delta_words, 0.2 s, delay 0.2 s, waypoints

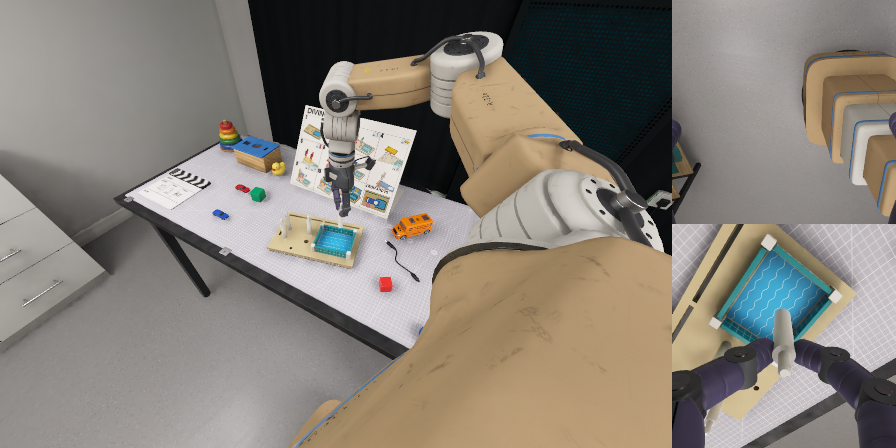R 14 464 519, 0 100 0, 33 0 -94, 7, tips 0 -13 145, 0 11 146. L -522 246 -108, 0 100 0, 64 0 77, 126, tips 0 75 146, 0 -74 147. Base. Head -50 45. Camera 1382, 0 71 71, 100 0 0

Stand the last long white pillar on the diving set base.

R right 0 tipaway 0 close 7t500515494i500478489 L left 1 B540519542 E501500
